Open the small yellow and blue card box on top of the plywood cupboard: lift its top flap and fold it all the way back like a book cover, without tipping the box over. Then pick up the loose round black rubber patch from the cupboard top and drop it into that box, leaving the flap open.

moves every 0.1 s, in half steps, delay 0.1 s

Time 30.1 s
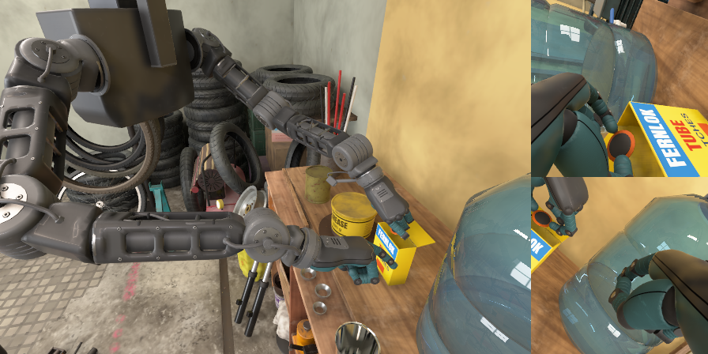C530 R540606332544589486590458514000t533578595i529610622m506540564r490537559e409558327 L577613376557582507488500599017t517475607i517432608m506455564r489458557e502565474

Lt499499499i501503498m500500501
Lm500501502r501500502
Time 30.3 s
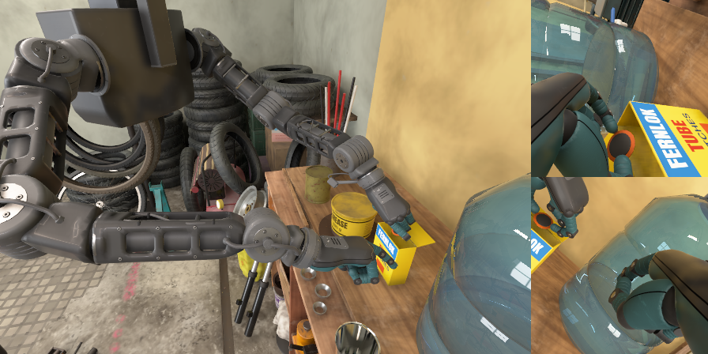C530 R540606332544589486590458514000t533578595i529610622m506540564r490537559e409558327 L578613376557582506488500599017t517475607i517432608m506455564r489458557e502565473

Lm500501503
hold
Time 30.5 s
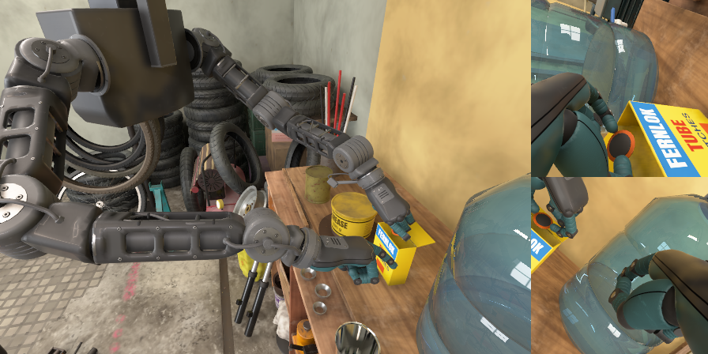C530 R540606332544589486590458514000t533578595i529610622m506540564r490537559e409558327 L578613376557582506488501599017t516476607i517432607m506456565r490458558e502565473

L500502502r500501501
hold
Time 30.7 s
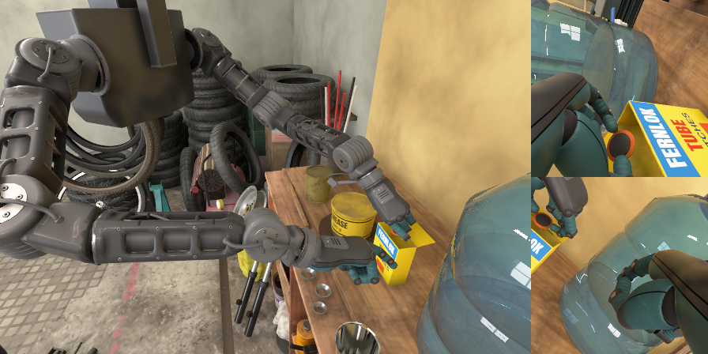C530 R540606332544589486590458514000t533578595i529610622m506540564r490537559e409558327 L578613376557582506488501599017t516476607i518432607m506456567r490458559e502565474

hold
hold
Lt500499500i500502500
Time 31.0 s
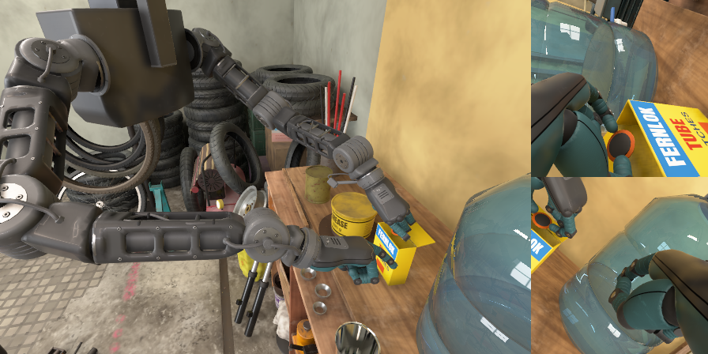C530 R540606332544589486590458514000t533578595i529610622m506540564r490537559e409558327 L578614376557582506488501599017t516476607i517432607m506456567r490459560e502565474

Lt500499500i500501500
Lt500502500i500498500
Lt500504501i500496500
Lt499506500i499493500m500500501r500500501
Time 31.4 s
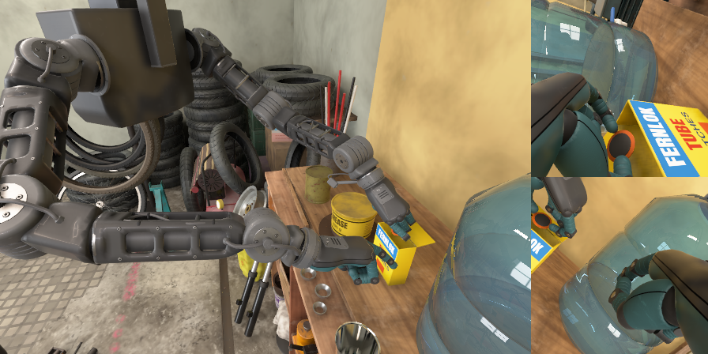C530 R540606332544589486590458514000t533578595i529610622m506540564r490537559e409558327 L578614376557582506488501599017t516476607i517432607m506456567r490459560e502565474

Lt499507500i499492500m500500504r500501503
Li499494500m500500505r500501504
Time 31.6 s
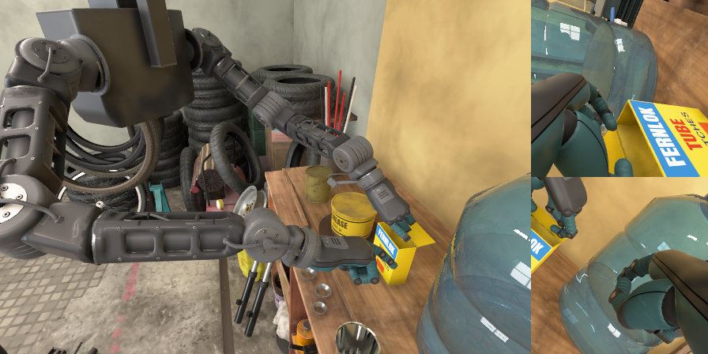C530 R540606332544589486590458514000t533578595i529610622m506540564r490537559e409558327 L578614376557582506488501599023t516479607i517428607m506456567r490459560e502565474

Lt500503500m500500505r500500504
Lr500500503
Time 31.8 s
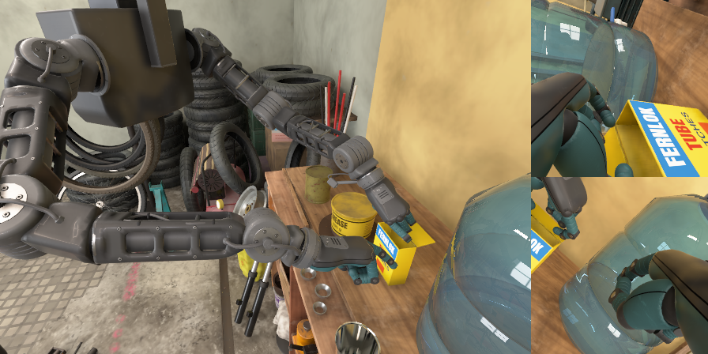C530 R540606332544589486590458514000t533578595i529610622m506540564r490537559e409558327 L578614376557582506488501599029t515484607i516423607m506456571r490460563e502565474

hold
Lm500500501
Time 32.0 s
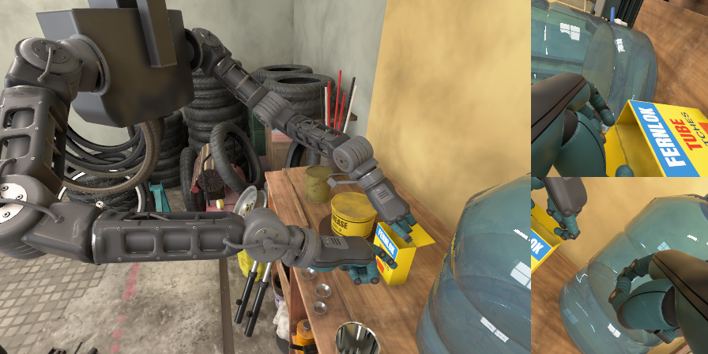C530 R540606332544589486590458514000t533578595i529610622m506540564r490537559e409558327 L578614376557582506488501599030t516485607i516422607m506456574r490460565e502565474

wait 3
L498490502
L491464505
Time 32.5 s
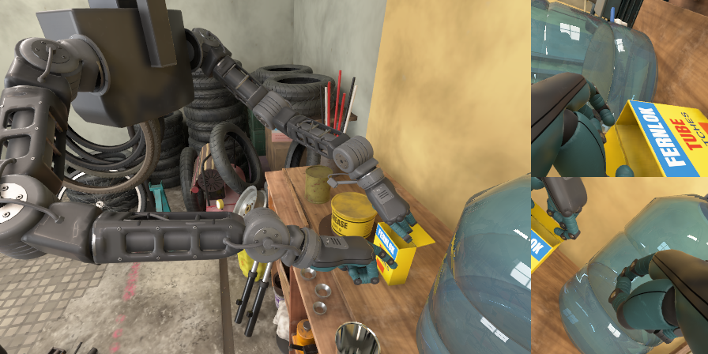C530 R540606332544589486590458514000t533578595i529610622m506540564r490537559e409558327 L578614376557582506488501599030t516485607i516422607m506456574r490460566e502565474

L481438510
L464426518
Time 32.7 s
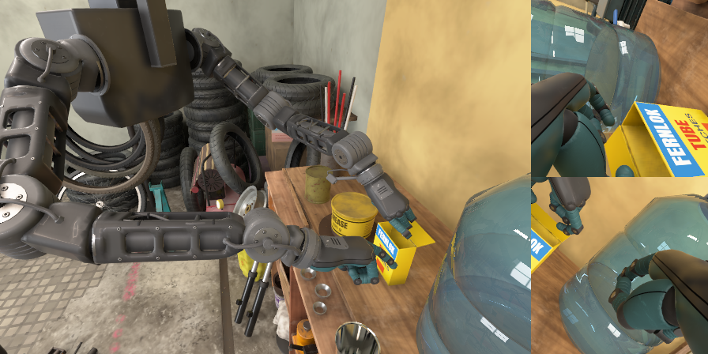C530 R540606332544589486590458514000t533578595i529610622m506540564r490537559e409558327 L576609377557582506488501599030t516485607i516422607m506456574r490460566e502566475

L447430526
L431438534
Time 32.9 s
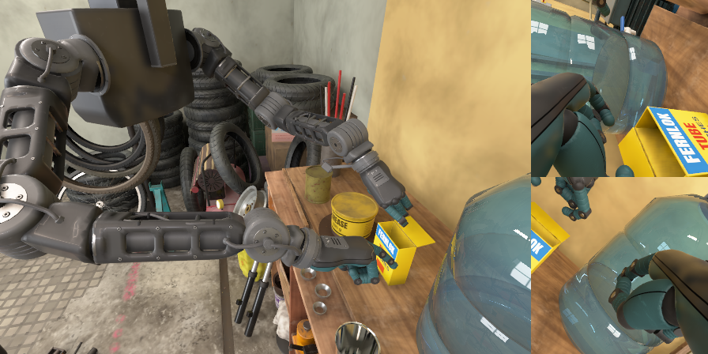C530 R540606332544589486590458514000t533578595i529610622m506540564r490537559e409558327 L572601379557582506488501599031t516485607i516422607m506456574r490460566e503567479

L431452534
L456474523
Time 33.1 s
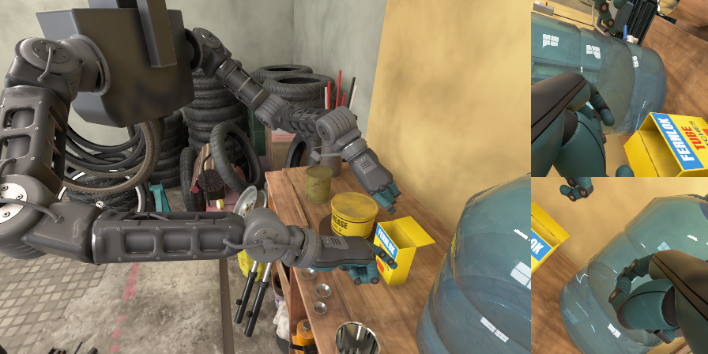C530 R540606332544589486590458514000t533578595i529610622m506540564r490537559e409558327 L565595383557582506488501599031t516485607i516422607m506456574r490460566e503570485

hold
L500500500
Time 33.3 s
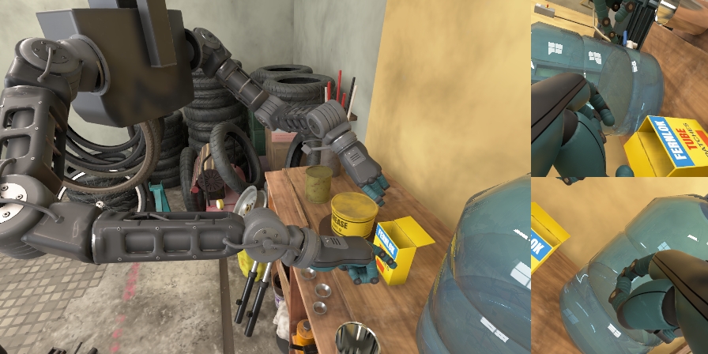C530 R540606332544589486590458514000t533578595i529610622m506540564r490537559e409558327 L561594385557582506488501599031t516485607i516422607m506456574r490460566e503572488

hold
hold
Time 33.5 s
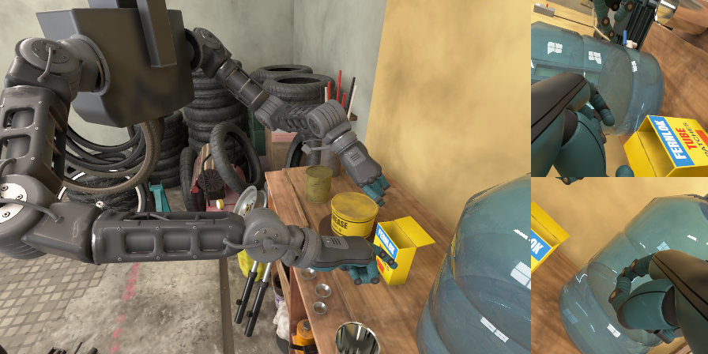C530 R540606332544589486590458514000t533578595i529610622m506540564r490537559e409558327 L562593385557582506488501599031t516485607i516422607m506456574r490460566e503572488

hold
L500500498
hold
